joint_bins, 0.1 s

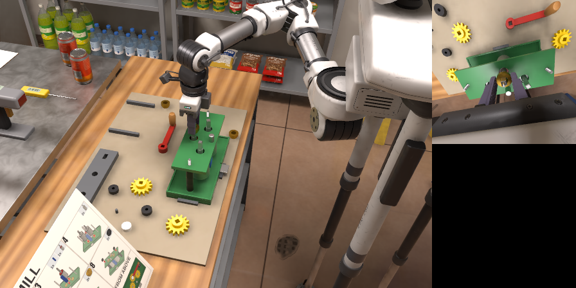R joints 71 106 -80 128 -71 87 58, 606 -25 176, 1 0 -100, 0 -100 0, 30. Torso joints 678. Base. Camera 372 836 938, 14 -72 -68, -98 -22 3

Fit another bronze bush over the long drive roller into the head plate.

128 128 127 128 127 127 128 0 128 128 128 128
